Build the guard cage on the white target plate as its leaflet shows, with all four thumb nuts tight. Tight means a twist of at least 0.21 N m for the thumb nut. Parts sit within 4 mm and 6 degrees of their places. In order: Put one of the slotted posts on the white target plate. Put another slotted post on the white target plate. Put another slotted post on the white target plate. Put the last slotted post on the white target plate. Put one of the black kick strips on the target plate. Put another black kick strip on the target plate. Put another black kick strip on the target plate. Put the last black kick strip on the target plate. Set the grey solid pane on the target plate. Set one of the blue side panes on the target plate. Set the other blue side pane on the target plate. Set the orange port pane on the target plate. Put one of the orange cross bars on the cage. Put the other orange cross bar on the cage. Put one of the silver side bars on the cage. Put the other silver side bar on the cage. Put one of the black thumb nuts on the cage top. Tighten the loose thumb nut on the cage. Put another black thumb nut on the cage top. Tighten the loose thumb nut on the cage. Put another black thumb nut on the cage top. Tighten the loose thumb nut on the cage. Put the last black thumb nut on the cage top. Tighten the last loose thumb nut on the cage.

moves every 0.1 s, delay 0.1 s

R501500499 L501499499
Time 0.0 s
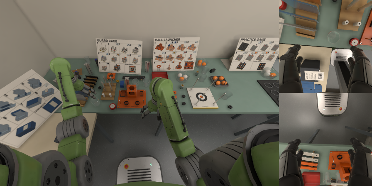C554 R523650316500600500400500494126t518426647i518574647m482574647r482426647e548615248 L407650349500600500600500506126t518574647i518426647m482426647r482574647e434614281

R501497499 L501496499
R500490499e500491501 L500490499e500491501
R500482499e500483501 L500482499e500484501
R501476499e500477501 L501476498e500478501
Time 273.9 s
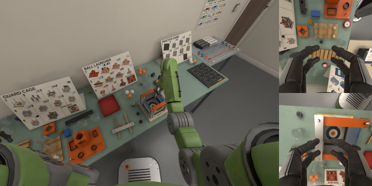C554 R539663363500600500420500440028t519478646i518522646m482522646r482478646e546621290 L344639269500600500551500414031t518523646i518477647m482477647r482523646e413603249

R450498462499472500500
R448500461499471500500t500499500
R448502461499471500500m500501500
R449506461499471501500
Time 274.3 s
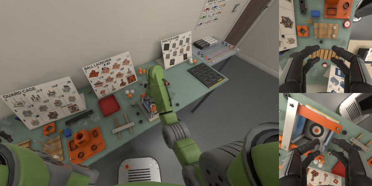C554 R521662350501600501446501416030t519477646i518523646m482523646r482477646e540622279 L344640270500600500551500414031t518523646i518477647m482477647r482523646e413603249

R449509461499472501500
R449513461499472501500
R449515461499472501500
R450518461499472501500
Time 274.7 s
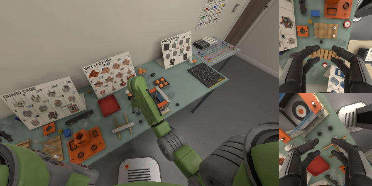C554 R498666334501600500486501401031t519476646i518524646m482524646r482477646e535625269 L344639270500600500551500414031t518523646i518477647m482477647r482523646e413603249

R452521463500473501500
R458528468500477501500
R466534474500481501500
R479530483500488501500
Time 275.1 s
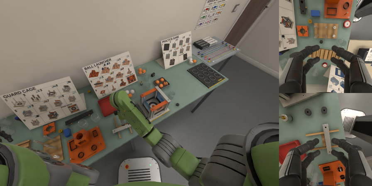C554 R475678317501600500528500404031t519476646i518524646m482524646r482477646e530629265 L344640270500600500551500414031t518523646i518477647m482477647r482523646e414603249

R491522491500494502500
R498511497 L502499499
R500503499
hold
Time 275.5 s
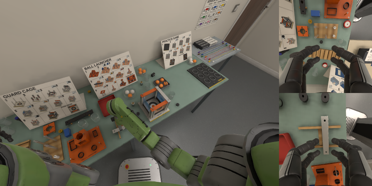C554 R471686314500600500536500407031t519476646i518524646m482524646r482477646e529632263 L344640270500600500551500414031t518523646i518477647m482477647r482523646e414603249

R501500499
R501501499
R501504499500499500500
R500509499500498500500
R501520499
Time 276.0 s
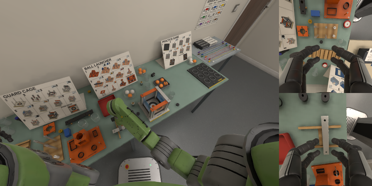C554 R471686314500600500536500407031t519476646i518524646m482524646r482477646e529633263 L344640270500600500551500414031t518523646i518477647m482477647r482523646e414603249

R501529499
R501532499
R501530499
R501522499
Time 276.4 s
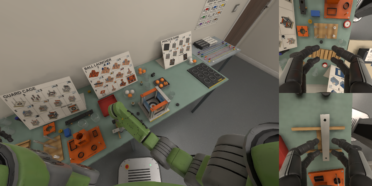C554 R471698314500600500538500407031t519476646i518524646m482524646r482477646e529635263 L344640270500600500551500414031t518523646i518477647m482477647r482523646e414603249

R501514499
R501506499
hold
hold
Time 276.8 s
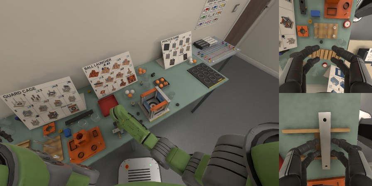C554 R471705314500600500538500407031t519476646i518524646m482524646r482477646e529637263 L344640270500600500551500414031t518523646i518477647m482477647r482523646e414603249

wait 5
R501499499
hold
hold
Rt500504500i500495500m500496500r500504500
R501500499
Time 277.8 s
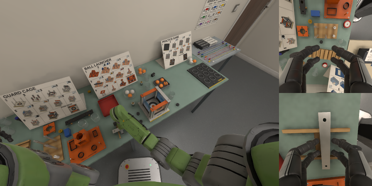C554 R471705314500600500538500407031t519476646i518524646m482524646r482477646e529637263 L344640270500600500551500414031t518523646i518477647m482477647r482523646e414603249

Rm500496500r500504500
Rt500504500i500495500m500496500r500504500
Rt500499500i500501500m500496500r500499500
Rt500507498i500487496m500488496r500512496
Rt500517493i500475488m500476489r500525489
R501499500t500525488i500466481m500467482r500535481
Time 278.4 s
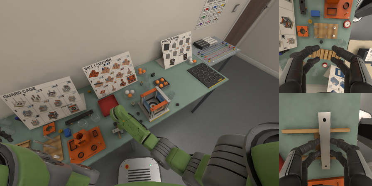C554 R471705314500600500538500407023t519480646i518519646m482519646r482480646e529637263 L344640270500600500551500414031t518523646i518477647m482477647r482523646e414603249

R500492500i500467482m500468483r500534482
R501483500t500523489i500468483m500469484
R502470500500501500500
R505459502500503500500
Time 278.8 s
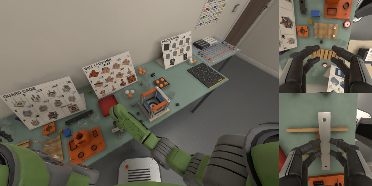C554 R471700314500600500538500407019t519482645i518517646m482517645r482482646e529636263 L344640270500600500551500414031t518523646i518477647m482477647r482523646e414603249

R512455508500510500500
R520457515499518499500
R529458523499525499500
R536459529500531499500
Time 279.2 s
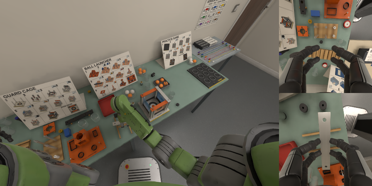C554 R477682319499600500519500402019t519482645i518517646m482517645r482482646e530633264 L344640270500600500551500414031t518523646i518477647m482477647r482523646e414603249

R541465532500536499500
R544470535499539500500
R546475537499541500500
R546480537500542499500
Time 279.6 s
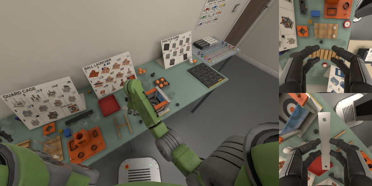C554 R494667333499600500465499406019t519482645i518517646m482517645r482482646e534628269 L344640270500600500551500414031t518523646i518477647m482477647r482523646e414603249

R546488536500541499500
R542496533500537499500
R532503524500528499500
R521506515500517499500
